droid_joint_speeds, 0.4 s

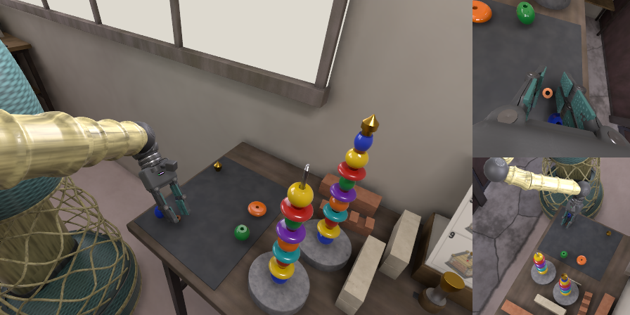R joints 110 8 61 123 67 90 -37, 600 69 38, 59 -30 -75, -45 -90 1, 30. Torso joints 558. Camera 895 -329 605, -24 75 -61, 94 33 3

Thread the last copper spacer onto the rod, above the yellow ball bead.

[-0.01, -0.01, -0.02, -0.01, -0.02, -0.01, 0.01, 0.73, 0.000]
